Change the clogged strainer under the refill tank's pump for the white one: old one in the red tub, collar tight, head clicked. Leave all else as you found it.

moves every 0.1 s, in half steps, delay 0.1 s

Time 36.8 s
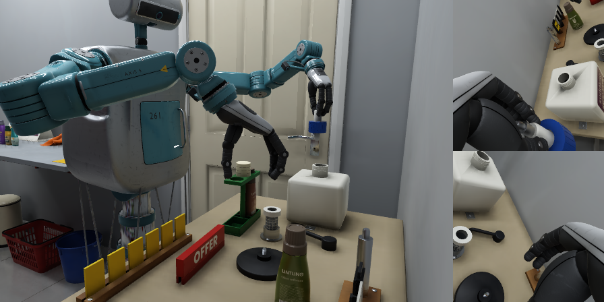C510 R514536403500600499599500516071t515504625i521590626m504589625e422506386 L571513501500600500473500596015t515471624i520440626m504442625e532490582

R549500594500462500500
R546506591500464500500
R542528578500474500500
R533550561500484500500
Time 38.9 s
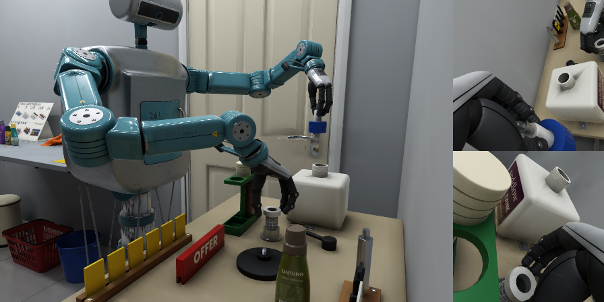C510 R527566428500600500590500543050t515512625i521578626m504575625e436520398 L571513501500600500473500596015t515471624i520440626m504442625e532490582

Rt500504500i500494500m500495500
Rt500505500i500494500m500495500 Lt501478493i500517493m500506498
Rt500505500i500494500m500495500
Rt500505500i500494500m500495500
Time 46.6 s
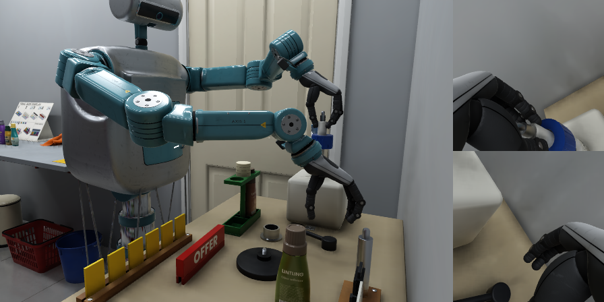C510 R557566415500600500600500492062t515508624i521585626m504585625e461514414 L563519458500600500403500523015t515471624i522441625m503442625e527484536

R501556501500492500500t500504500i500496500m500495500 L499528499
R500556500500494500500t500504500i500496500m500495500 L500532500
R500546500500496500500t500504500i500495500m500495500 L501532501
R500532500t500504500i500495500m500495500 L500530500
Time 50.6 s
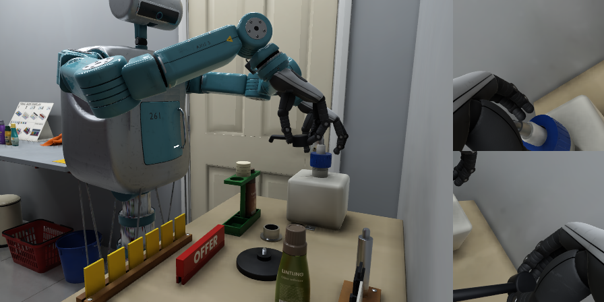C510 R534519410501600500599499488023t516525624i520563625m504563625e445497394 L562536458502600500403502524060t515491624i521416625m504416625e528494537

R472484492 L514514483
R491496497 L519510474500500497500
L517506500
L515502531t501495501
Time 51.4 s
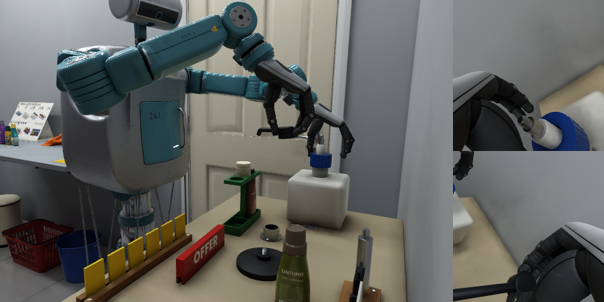C510 R530517409500600500599500487023t516525624i520563625m505563625e442496392 L571539463503600499403503524066t511497624i521416625m504416625e529495540

L546502475t503486501
L530500457t505490501
L509500450t506494500
L490500449t506499500
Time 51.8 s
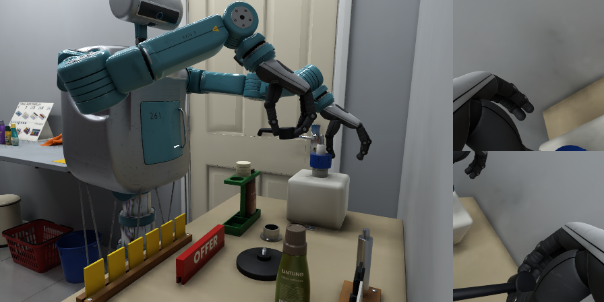C510 R531517409500600500599500487023t516525624i520563625m505563625e442496392 L579539456503600500403503524052t513482624i521416625m504416625e524493530

L471500458t506502500
L457502470t504506501
L450502491t502508501
Rt501527491i500483494m500492497 L449502513t500510501
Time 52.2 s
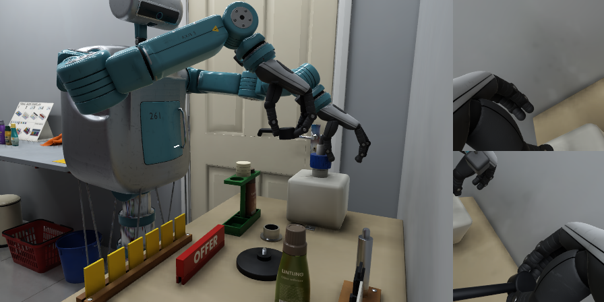C510 R531518409500600500599500487023t516525624i520563625m505563625e442496392 L571539449504600499403504524051t520482624i521416625m504416625e522494526

L461504535t497511500
L477504550t495511500e531502557
L501504554t493508499e527500556
R501500501 L522502552t491503499
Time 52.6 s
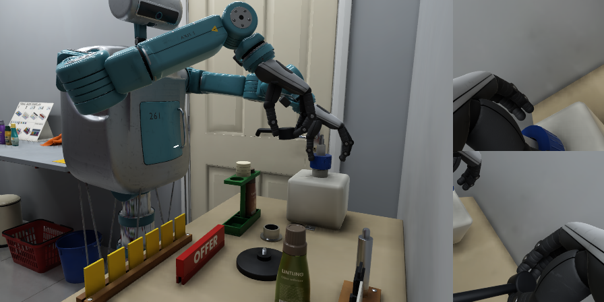C510 R530517409500600500599500487023t514525624i522562625m504564625e442496392 L566539457504600499403504523067t521497624i521416625m504416625e527495536

L539502537t491497499
L551502521t493493500
L552500497t498492500
L548500476t501491500
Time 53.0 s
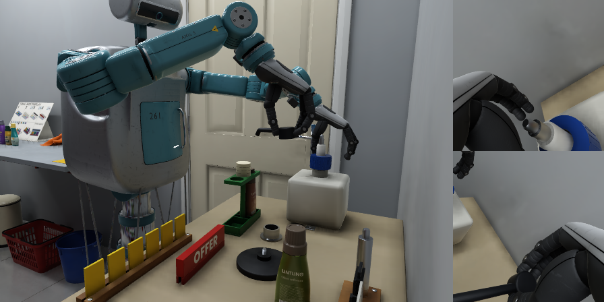C510 R531517409500600500599500487023t514525624i522562625m504564625e442496392 L575540462503600499403503523066t509497623i521416625m504416625e528495539

L529500458t504491501
L510500449t506493501
L487500449t508496501
L469502454t508501501
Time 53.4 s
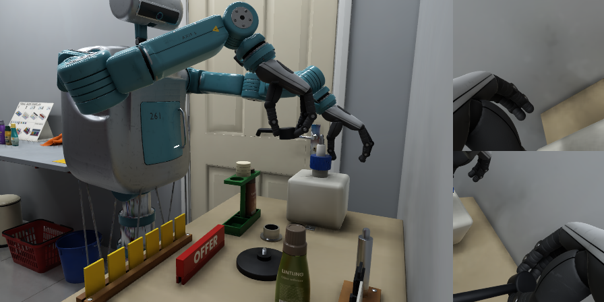C510 R531518409500600500599500487023t514525624i522562625m504564625e442496392 L578540453503600500403503524053t510484624i521416625m504416625e523494527

L454502470t508505501
L446502490t505508500
Rt504527491 L449504515t502510500e521506536
L461504535t498511500e528504552
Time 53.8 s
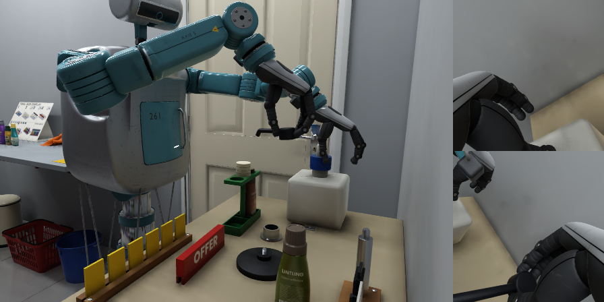C510 R530518408500600500599500487023t515525624i522562625m504564625e442496392 L568540450504600499403504524055t521485624i521416625m504416625e523495528

L479504549t496509500
L498504554t493507500
L524502550t492502500
L541502539t491497500
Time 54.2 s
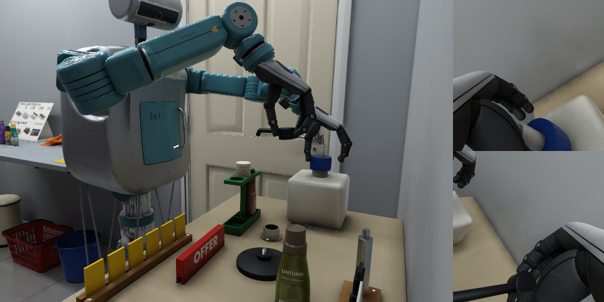C510 R530517409500600500599500487023t515525624i522562625m504563625e442496392 L567540459504600499403504523070t519500624i521416625m504416625e528496539

L550502520t493492500
L552502497t497490500
L545500473t501489500
L529500458t504490501
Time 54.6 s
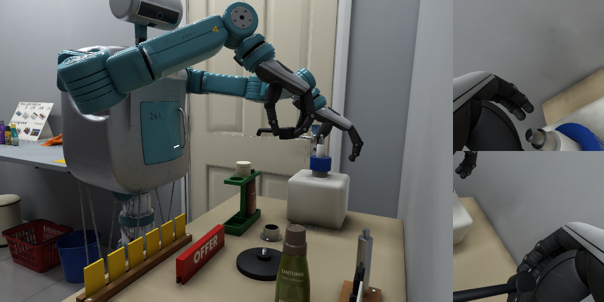C510 R531517409500600500599500487023t515525624i522562625m504563625e442496392 L577541461503600500403503523063t508494623i521416625m504416625e527495536

L507500449t506493501
L486502448t507497501
L468502458t508501501
L454502470t507505501
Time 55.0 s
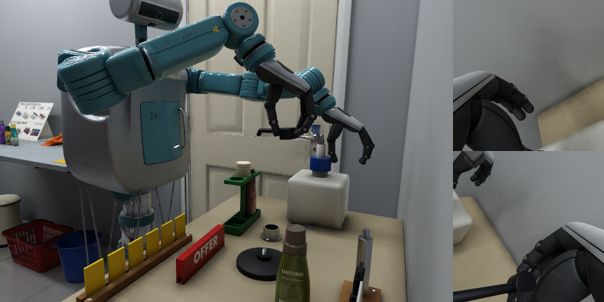C510 R531518409500600500599500487023t515525624i522562625m504563625e442496392 L576541451503600499403503524050t514481624i521416625m504416625e522494525

L447504491t505509500
L448504514t502511500e521504536
L463502536t498512500
L479502549t496510500
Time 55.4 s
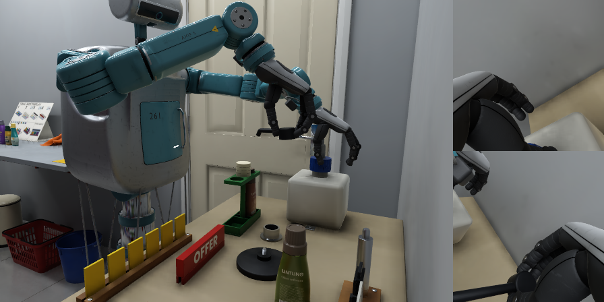C510 R530517409500600500599500487023t515525624i522562625m504563625e442496392 L567541452504600499403504524058t522489624i521416625m504416625e525495531

L501502554t493507500
L518502553t491502500
L521502545t490497500
L514500532t492492500
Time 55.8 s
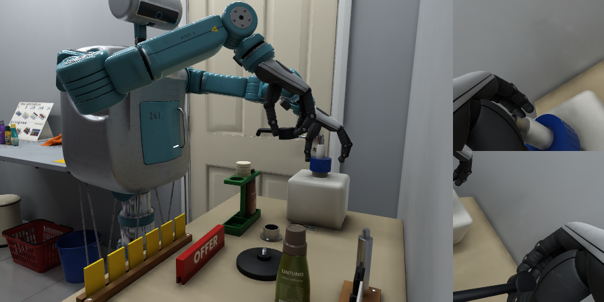C510 R530517409500600500599500487023t515525624i522562625m504563625e442496392 L568541462504600499403504523068t515499624i521416625m504416625e529496541

L503500520t496492500
L497500511t501495500
L492502500500500503500t503497500
L486502486t503499500
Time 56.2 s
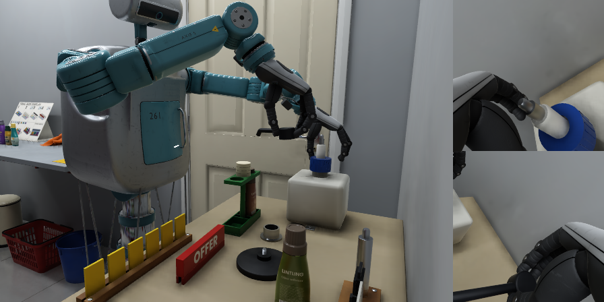C510 R531517409500600500599500487023t515525624i522562625m504563625e442496392 L568541464503600499403503523060t513491624i521416625m504416625e530497543

L481504476502500504500
L481504476
L481502476500500503500
L484502479500500503500
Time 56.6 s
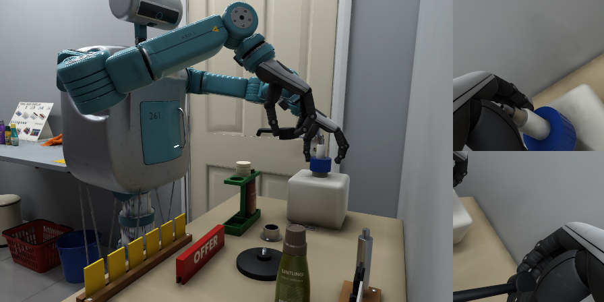C510 R531518409500600500599500487023t515525624i522562625m504563625e442496392 L564542460501600500403501523060t514491624i521416625m504416625e528497539

L488502486t501500500
hold
hold
hold
Lt500495500i500505500m500505500
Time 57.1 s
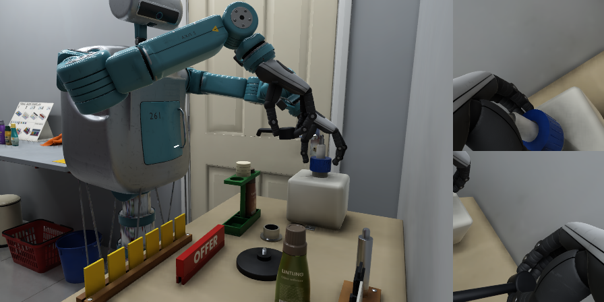C510 R531517409500600500599500487023t515525624i522562625m504563625e442496392 L562542458500600500403500523060t515491624i521416625m504416625e527497537

hold
Lt500495500i500505500m500505500
L500500500500502500500t500496500i500505500m500505500
Lt500496500i500501500m500505500
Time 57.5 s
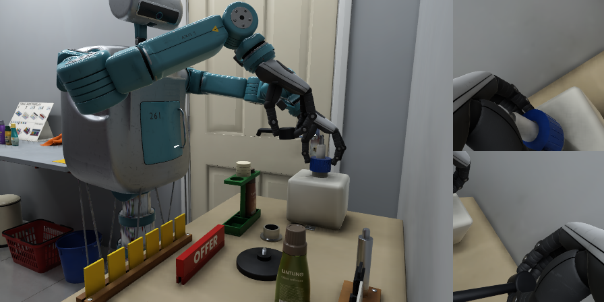C510 R531518409500600500599500487023t515525624i522562625m504563625e442496392 L562542458500600500403500524050t515486624i521421625m504421625e527497537

L500500500500504500500t500495500i500503500m500501500
L500500500500514500500t501485498i500509499m500503499e506494511
L500500500500526500500t501476495i500516497m500507498
L500500500500550500500t501475495i500517497m500509498
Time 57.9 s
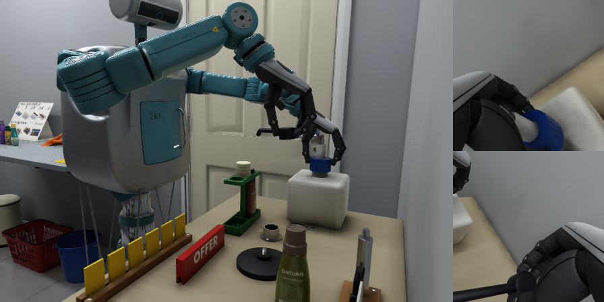C510 R530518409500600500599500487023t515525624i522562625m504563625e442496392 L562542458500600500406500534046t517484624i521423625m504422625e528497539

L500500500500570500500t500473494i499518497m500510498
L501498501500562500500t498474494m501510498
L500500500500542500500t495474494
L500500500500528500500t491474494i501518496
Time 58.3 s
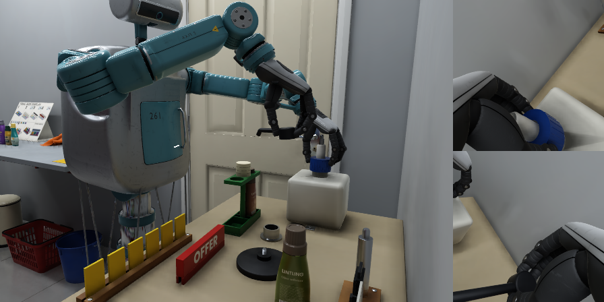C510 R531518409500600500599500487023t515525624i522562625m504563625e442496392 L562542458500600500426500568044t523483624i520423625m503425625e530498546

L500500500499522501500
Lt489474493
L499500501500506500500
Lt487474493
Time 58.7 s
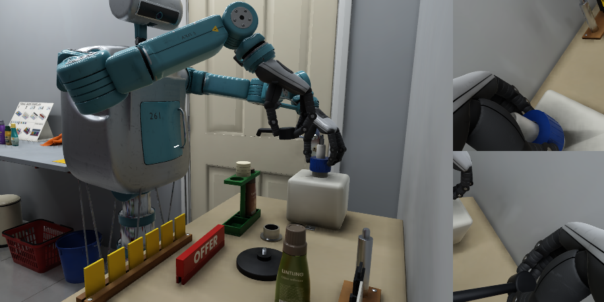C510 R531518409500600500599500487023t515525624i522562625m504563625e442496392 L562542458500600500432500574043t523482624i521424625m503425625e531498547

hold
Lt485474493m502508498
hold
Lt493487498i500509499m501504499
Lt501500500i500501500m500501500
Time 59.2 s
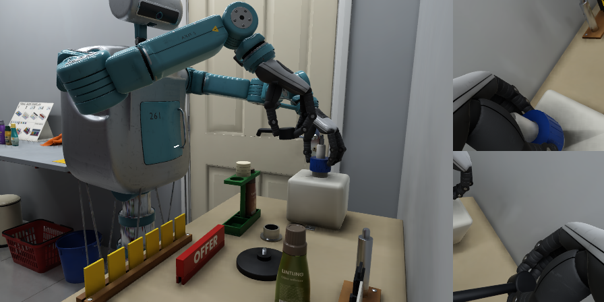C510 R531518409500600500599500487023t515525624i522562625m504563625e442496392 L562542458500600500432500573044t523482624i521424625m503424625e530498547

Lt501501500i500499500m500499500
Lt500501500i500499500m500499500
L500498500t498502500i500498500m500498500
L500496500t499503500i500498500m500497500
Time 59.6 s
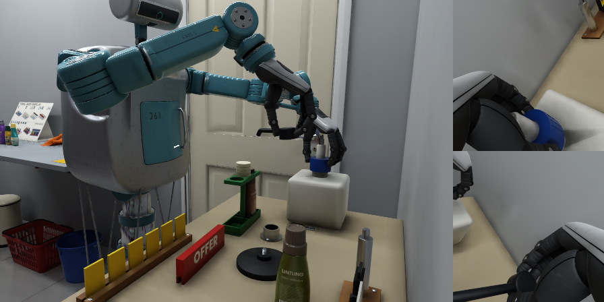C510 R531518409500600500599500487023t515525624i522562625m504563625e442496392 L562542458500600500433500574048t525484624i520421626m503422625e531498548

L500484500500502500500t495509500i500492500m500492500
L500470500500504500500t494509500i500492500m501491500e503480503
L500458500500510500500t494506500e504474504
L500456500500520500500t495502500i501498500e503478506
